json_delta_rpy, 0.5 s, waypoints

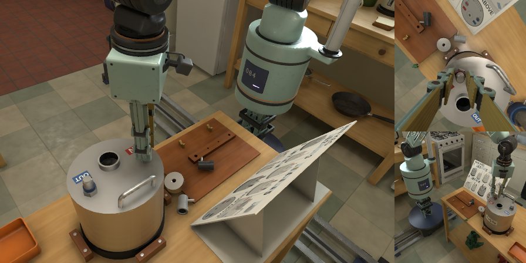R 852 213 256, 0 0 -100, 72 69 0, 29. Camera 1094 581 720, -54 -49 -69, -73 68 9

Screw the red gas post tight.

{"arm": {"position": {"x": 0.5, "y": -0.7, "z": -0.3}, "rotation": {"roll": 0.0, "pitch": 0.0, "yaw": -0.2}, "grip": 0.00}}
